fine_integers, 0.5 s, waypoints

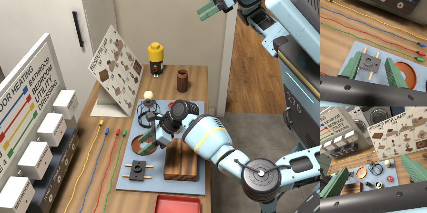R 363 -391 447, 87 -4 -50, -17 -96 -21, 110. L 658 -31 147, 71 -7 -70, -11 -99 -1, 50. Base. Camera 680 700 927, -10 -76 -64, -99 16 -4
36268,-39103,44710,-26052,3876,-15180,11000,65832,-3070,14693,28646,-1561,11974,5014,0,0,0

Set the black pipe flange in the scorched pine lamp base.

36220,-39109,44790,-26043,3877,-15183,11000,65538,-2492,8611,28647,-1560,11962,5014,22,36,0
